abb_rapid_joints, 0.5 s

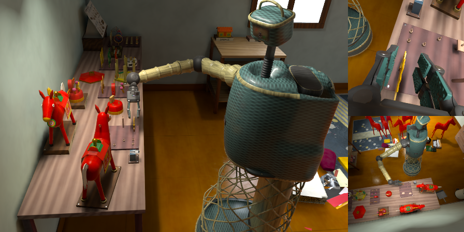R joints 66 62 107 97 118 72 -73, 719 -280 110, -11 66 -74, 99 16 0, 40. Torso joints 601. Base. Camera 408 1312 1153, 3 -84 -54, -100 -7 4
MoveAbsJ [65.7,62.1,107.5,97.0,118.2,72.0,-73.3], vmax, fine, tool0;
g_MoveTo 40.2;
Set_torso [601.0];
Set_base [0.0,0.0,0.0];

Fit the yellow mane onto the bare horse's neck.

MoveAbsJ [64.2,61.3,106.2,96.4,117.4,69.8,-74.5], vmax, fine, tool0;
